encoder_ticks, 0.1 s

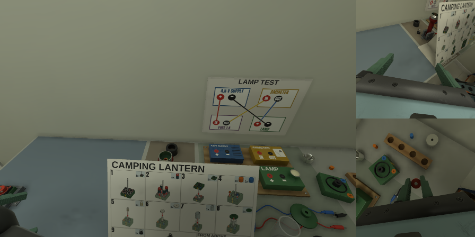R joints 58 60 -44 83 -132 72 46, 558 -535 121, 40 -24 -89, -50 -87 1, 25. L joints -36 15 67 136 -79 73 -55, 201 447 199, 76 -37 -53, -45 -89 -4, 110. Torso joints 489. Base. Camera 134 27 629, 77 25 -58, 31 -95 0
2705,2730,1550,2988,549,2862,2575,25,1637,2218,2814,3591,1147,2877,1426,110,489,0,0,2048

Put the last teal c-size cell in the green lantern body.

2673,2766,1555,3147,547,2920,2667,15,1637,2218,2814,3591,1147,2877,1426,110,489,0,0,2048
